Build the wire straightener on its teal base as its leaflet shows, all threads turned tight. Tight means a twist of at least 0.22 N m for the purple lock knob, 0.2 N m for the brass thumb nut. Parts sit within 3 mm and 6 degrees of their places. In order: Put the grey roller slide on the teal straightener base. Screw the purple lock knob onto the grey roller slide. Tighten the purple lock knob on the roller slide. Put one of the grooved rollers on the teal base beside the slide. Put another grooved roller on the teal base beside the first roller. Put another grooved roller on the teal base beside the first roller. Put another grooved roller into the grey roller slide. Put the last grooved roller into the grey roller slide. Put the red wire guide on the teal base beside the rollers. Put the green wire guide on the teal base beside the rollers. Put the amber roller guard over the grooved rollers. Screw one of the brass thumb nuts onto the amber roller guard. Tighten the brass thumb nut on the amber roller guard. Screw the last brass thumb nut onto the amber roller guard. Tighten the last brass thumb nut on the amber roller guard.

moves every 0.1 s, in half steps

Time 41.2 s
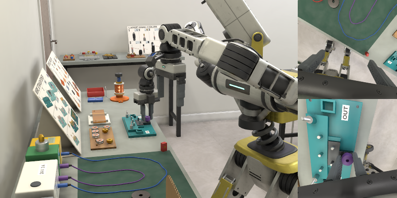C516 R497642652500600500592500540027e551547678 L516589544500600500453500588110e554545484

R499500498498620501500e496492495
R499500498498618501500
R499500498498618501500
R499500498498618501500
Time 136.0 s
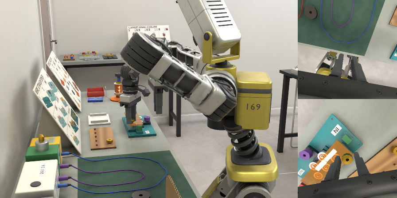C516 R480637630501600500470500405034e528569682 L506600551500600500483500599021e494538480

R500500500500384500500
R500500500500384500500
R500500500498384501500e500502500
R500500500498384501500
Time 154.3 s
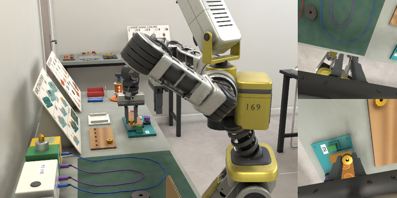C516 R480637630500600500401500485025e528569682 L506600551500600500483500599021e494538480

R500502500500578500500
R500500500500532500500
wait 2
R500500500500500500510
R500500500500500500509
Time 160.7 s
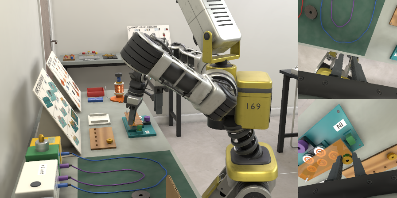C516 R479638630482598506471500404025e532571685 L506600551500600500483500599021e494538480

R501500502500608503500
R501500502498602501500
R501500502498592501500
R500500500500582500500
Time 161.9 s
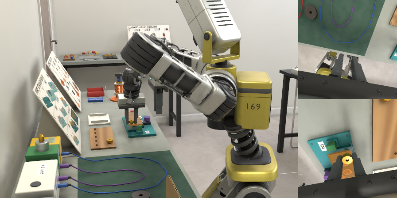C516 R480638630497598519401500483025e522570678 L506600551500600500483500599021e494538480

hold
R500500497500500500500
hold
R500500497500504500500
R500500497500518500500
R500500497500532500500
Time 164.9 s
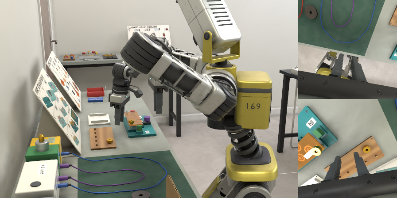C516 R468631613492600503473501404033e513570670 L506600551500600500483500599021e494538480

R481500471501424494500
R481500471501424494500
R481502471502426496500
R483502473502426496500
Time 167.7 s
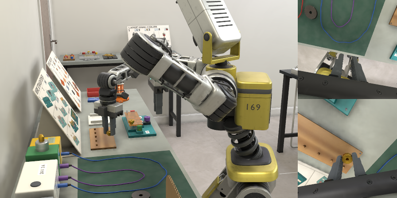C516 R459636601500600500583500444025e504575657 L506600551500600500483500599021e494538480

R514440557499474498500
R519466583499450498500
R521488599500444500500
R523496602500446500500
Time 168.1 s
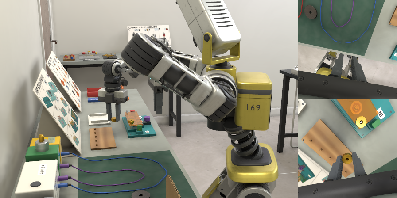C516 R463630619500600500596500474025e512572669 L506600551500600500483500599021e495539480

R524500604502448499500
R524502604502448499500
R523502602502448499500e560502548
R523500602500448500500e562502544
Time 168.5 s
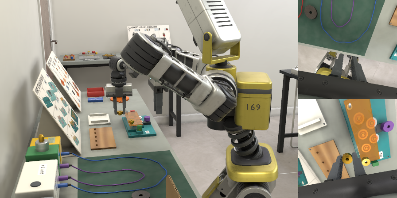C516 R468630641500600500599500512025e526573681 L506600551500600500483500599021e495538480

R522500603500444500500e560504538
R522502601500442500500e558504532
R520502587502448499500
R517504570502460499500
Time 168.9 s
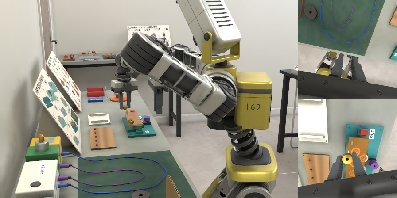C516 R472630661500600500587500548025e538574688 L506600551500600500483500599021e494538480

R510512550502478499500
R508516534500492500500
R505512516
hold
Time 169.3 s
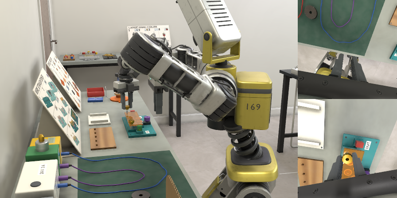C516 R473633667500600500584500554025e542576690 L506600551500600500483500599021e494538480

hold
hold
R500502500
R499506498
R500510497
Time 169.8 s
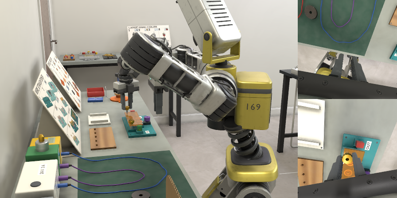C516 R473634667500600500584500554025e542576690 L506600551500600500483500599021e494538480

R502512499
R500512500
R500512500
R500508500
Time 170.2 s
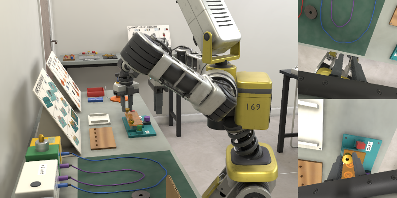C516 R473636667500600500584500554025e542577690 L506600551500600500483500599021e494538480

R500504500
hold
hold
R500502500500546500500
R500502500500592500500
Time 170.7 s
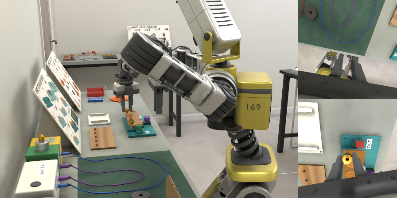C516 R473636667500600500594500534025e542577690 L506600551500600500483500599021e494538480

R500502500500610500500
R500502500500612500500
R500502500500612500500e503494500
R500502500500612500500
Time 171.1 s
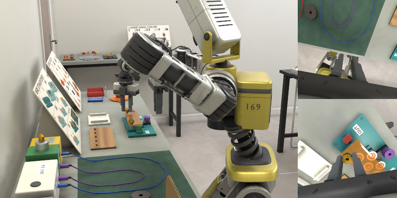C516 R473636667500600500589500455025e541577690 L506600551500600500483500599021e494538480

R502502499500612500500
R502502499500612500500
R502502499500612500500
R502502499500612500500e503496500
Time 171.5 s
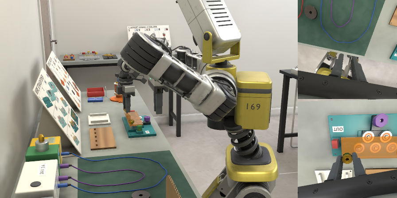C516 R473636667500600500527500404025e541577690 L506600551500600500483500599021e494538480

R502502499500612500500
R502502499500612500500
R502502499499610498500
R502504499499610498500
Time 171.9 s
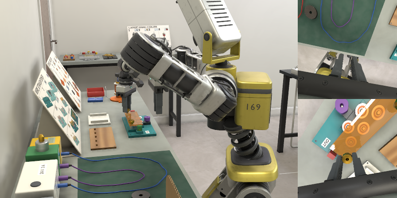C516 R473636667500600500448500414025e542577690 L506600551500600500483500599021e494538480

R502504499500612500500e500498500
R502504499500612500500
R502504499500612500500
R500504497498612501500
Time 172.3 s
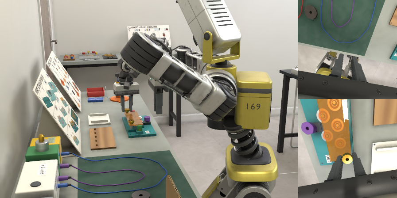C516 R473636667500600500405500470025e542576690 L506600551500600500483500599021e494538480

R500504497498612501500e503496500
R500504497498612501500
R500504497500612500500
R500504497500604500500
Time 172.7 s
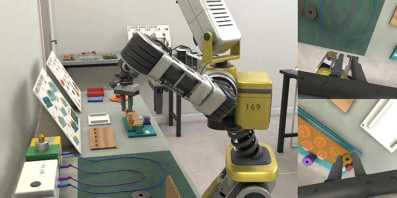C516 R473636667500600501419499558025e542576690 L506600551500600500483500599021e494538480

R500504497498566501500
hold
hold
hold
R500500500500500500500
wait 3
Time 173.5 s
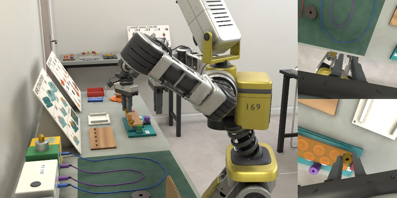C516 R473636667499600500432499573025e542576690 L506600551500600500483500599021e494538480

R500500500500500500510
R500500500500500500509
hold
hold
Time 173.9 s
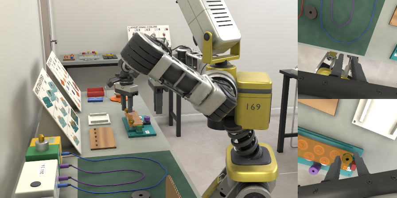C516 R473636667499600500432499573034e542576690 L506600551500600500483500599021e494538480

R500500500500482500500
R499502498500438500500
R499504498500400500500
R500502500500386500500
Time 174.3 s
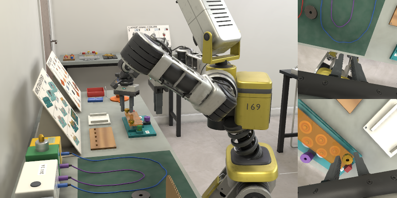C516 R473637667499600500405500530034e542577690 L506600551500600500483500599021e494538480

R500500500500384500500
R500500500500384500500e496494498
R500500500500384500500
R498498501500384500500
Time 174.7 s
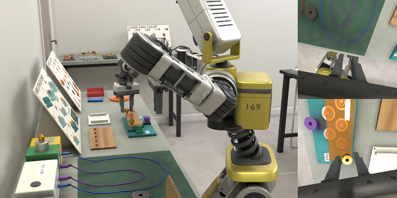C516 R473636667500600499414500448034e542576690 L506600551500600500483500599021e494538480

R501500502500384500500
R500500500500384500500
R500500500501384502500
R500500500501382502500
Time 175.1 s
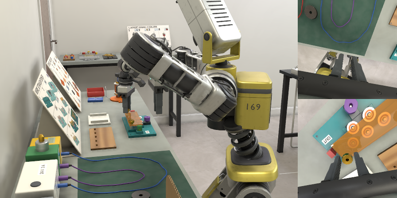C516 R473637667500600500483500401034e542577690 L506600551500600500483500599021e494538480

R500500500500382500500e503496500
R500500500500384500500
R500500500500384500500
R500502500500384500500
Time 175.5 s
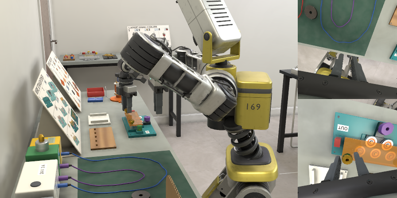C516 R473637667500600500564500423034e542577690 L506600551500600500483500599021e494538480

R500500500500384500500
R500500500500384500500e496496498
R500500500500384500500
R500500500500384500500
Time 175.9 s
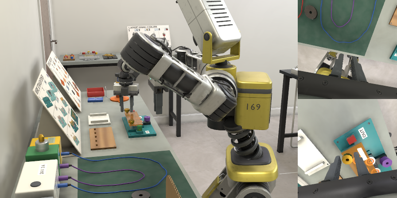C516 R473637667500600500599500486034e542577690 L506600551500600500483500599021e494538480

R500500500500384500500
R500500500500384500500
R500500500500384500500
R500500500500384500500e499492498
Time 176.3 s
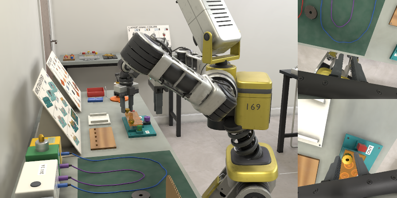C516 R473637667500600500568500573034e542578690 L506600551500600500483500599021e494538480

R498500501500384500500
R500498500500384500500
R500500500500402500500
R500500500500444500500
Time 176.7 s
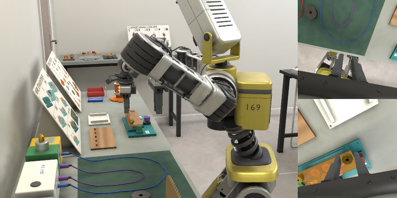C516 R473637667500600500500500600034e542577690 L506600551500600500483500599021e495538480

R500500500500482500466
hold
hold
hold
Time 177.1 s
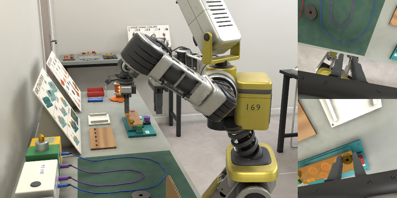C516 R473636667500600500496500600025e542578690 L506600551500600500483500599021e495538480

R500500500500518500500
R500500500500562500500
R500502500500600500500
R500502500500614500500
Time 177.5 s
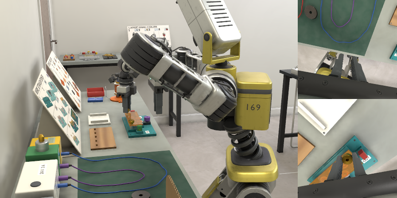C516 R473636667500600500546500589025e542578690 L506600551500600500483500599021e495538480

R500502500500616500500e503494500
R500502500500616500500
R500502500500616500500
R500502500500616500500
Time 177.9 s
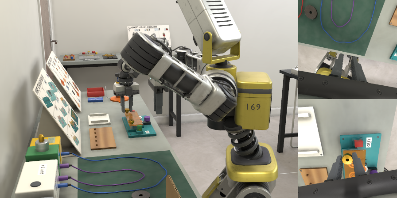C516 R473637667500600500594500534025e542577690 L506600551500600500483500599021e494538480

R500502500500616500500
R500502500500616500500
R500502500500616500500e503494500
R500502500500616500500
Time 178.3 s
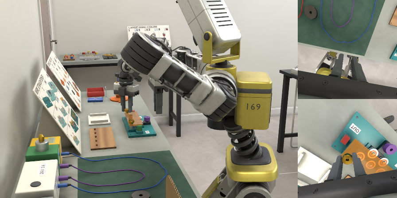C516 R473637667500600500582500443025e542577690 L506600551500600500483500599021e494538480

R500502500500618500500
R500502500500618500500
R500502500500616500500
R500502500500616500500
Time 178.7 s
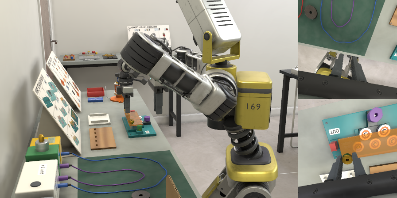C516 R473637667500600500521500402025e541578690 L506600551500600500483500599021e494538480

R500502500500616500500e499492498
R500502500500616500500
R500502500500616500500
R500502500500616500500
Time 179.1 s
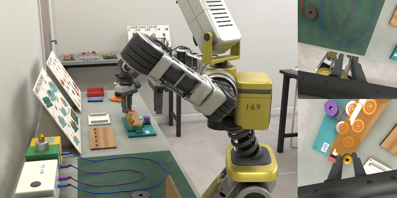C516 R473637667500600500432500427025e542577690 L506600551500600500483500599021e494538480

R500502500500616500500
R500502500500618500500
R500502500500618500500
R500502500500616500500e503494500
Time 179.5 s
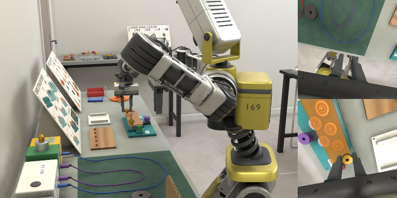C516 R473637667500600500400500504025e542577690 L506600551500600500483500599021e494538480

R500502500500616500500
R500502500500616500500
R500502500500598500500
R500502500500556500500
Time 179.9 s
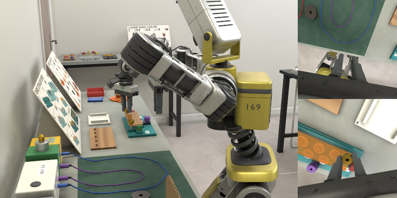C516 R473637667500600500429500571025e542577690 L506600551500600500483500599021e494538480

hold
hold
R500502500500498500510
R500502500500498500509
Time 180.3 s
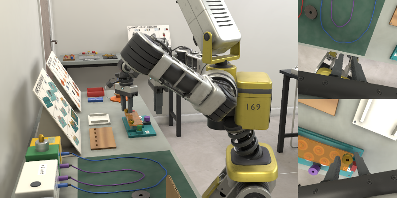C516 R473637667500600500431500573035e542577690 L506600551500600500483500599021e494538480

R500500500501496502500
R500498500501462502500
R500498500500416500500
R500500500500390500500e500498500
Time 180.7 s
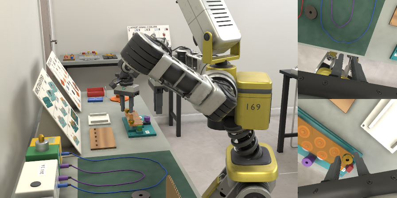C516 R473637667500600500408500540034e542577690 L506600551500600500483500599021e494538480

R500500500500384500500
R500500500500384500500
R500502500500384500500
R500500500500384500500
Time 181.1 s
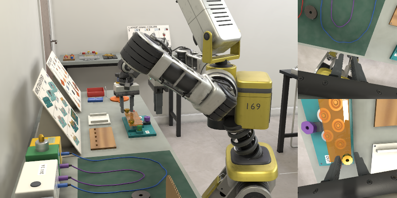C516 R473637667500600499410500457034e542577690 L506600551500600500483500599021e494538480

R500500500500384500500e499494498
R500500500500384500500
R498498501500384500500
R498500501500384500500
